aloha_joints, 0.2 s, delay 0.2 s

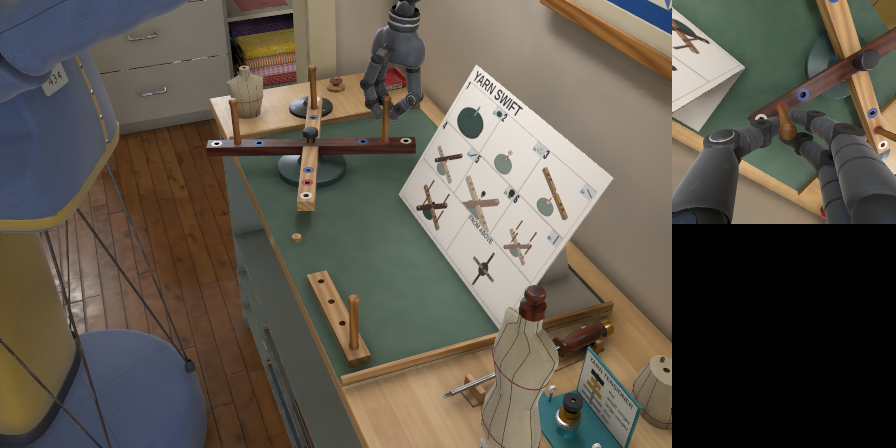R joints 117 1 -115 86 -68 35 24, 746 161 152, -12 0 -99, -86 49 10, 0, tips 0 -13 176, 15 15 178, -15 4 176. Torso joints 584. Camera 760 -1192 862, -8 80 -60, 100 8 -2
[2.038, 0.019, -2.015, 1.501, -1.188, 0.611, 0.414, 0.00, 0.000, -0.013, 0.176, 0.015, 0.015, 0.178, -0.015, 0.004, 0.176, 0.584]

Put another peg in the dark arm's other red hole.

[2.038, 0.019, -2.015, 1.501, -1.188, 0.611, 0.414, 0.06, 0.000, -0.018, 0.175, 0.015, 0.020, 0.178, -0.015, 0.009, 0.176, 0.584]
